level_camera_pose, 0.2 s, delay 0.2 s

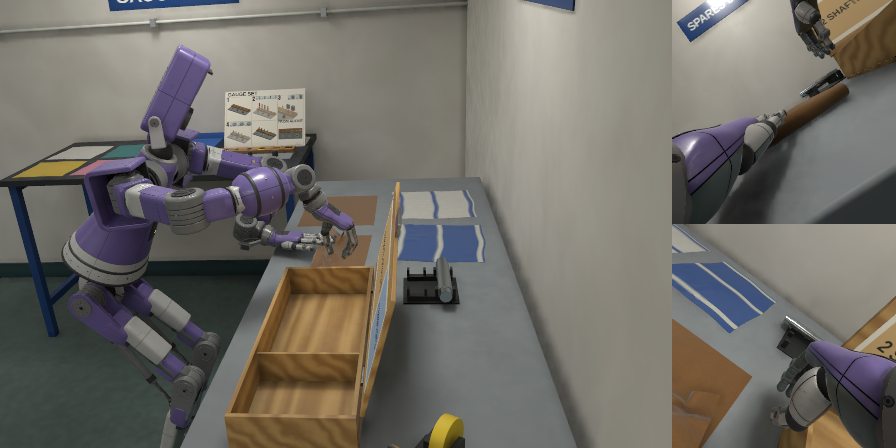R -37 664 1494, -9 100 1, 99 9 -11, 22, tips 15 28 124, 21 65 125, 4 65 126, -13 66 122. L -138 798 1708, 51 86 -10, -85 52 11, 30, tips 56 -104 74, 27 -144 96, 5 -153 102, -18 -145 97. Base. Camera 1628, -2 37 93, 100 6 0
R491666623491600501599509489022t500500500i500500500m500500500r500500500 L465699677551586490415552511030t500500500i500500500m500500500r500500500 B500500500

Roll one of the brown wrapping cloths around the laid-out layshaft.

Rt499499500 L462698676550585483414551508030t500500499m500499499r500501501
